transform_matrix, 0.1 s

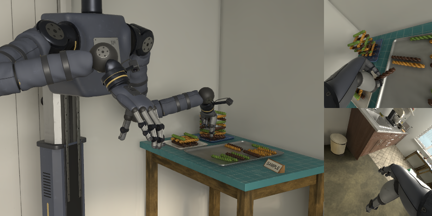R 490 -307 283, 0 0 -100, 100 0 0, 96, tips 15 -12 123, 21 106 124, 4 106 125, -13 107 122, -28 104 102. L 162 673 74, 0 0 -100, 34 -94 0, 2, tips 15 -34 124, 16 -59 126, 7 -44 66, -10 -41 58, -21 -39 53. Base. Camera 1151 -1181 541, -56 81 -16, 82 57 0
right matrix: 0.000 1.000 -0.001 0.490 1.000 0.000 0.000 -0.307 0.000 -0.001 -1.000 0.283; gripper: 0.096; thumb: 0.015 -0.012 0.123; index: 0.021 0.106 0.124; middle: 0.004 0.106 0.125; ring: -0.013 0.107 0.122; little: -0.028 0.104 0.102
left matrix: 0.939 0.344 0.003 0.162 0.344 -0.939 0.000 0.673 0.003 0.002 -1.000 0.074; gripper: 0.002; thumb: 0.015 -0.034 0.124; index: 0.016 -0.059 0.126; middle: 0.007 -0.044 0.066; ring: -0.010 -0.041 0.058; little: -0.021 -0.039 0.053
base: 0.000 0.000 0.000

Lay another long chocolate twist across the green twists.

right matrix: 0.000 1.000 0.000 0.490 1.000 0.000 0.000 -0.307 0.000 0.000 -1.000 0.283
left matrix: 0.837 0.547 0.001 0.105 0.547 -0.837 -0.001 0.677 0.001 0.001 -1.000 0.081; gripper: 0.000; thumb: 0.016 -0.046 0.120; index: 0.018 -0.048 0.122; middle: 0.007 -0.044 0.063; little: -0.021 -0.040 0.052
